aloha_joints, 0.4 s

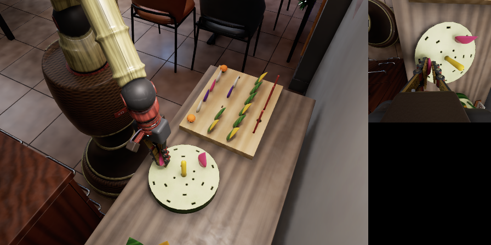R joints 7 10 33 100 9 29 -125, 577 -48 907, 15 6 -99, 92 35 16, 11. Torso joints 198. Base. Camera 935 -266 1640, -46 39 -80, 66 75 -1
[0.128, 0.172, 0.571, 1.743, 0.157, 0.513, -2.188, 0.08, 0.198, 0.000, 0.000, 0.000]

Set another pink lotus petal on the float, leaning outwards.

[0.126, 0.171, 0.574, 1.746, 0.158, 0.508, -2.187, 0.08, 0.198, 0.000, 0.000, 0.000]
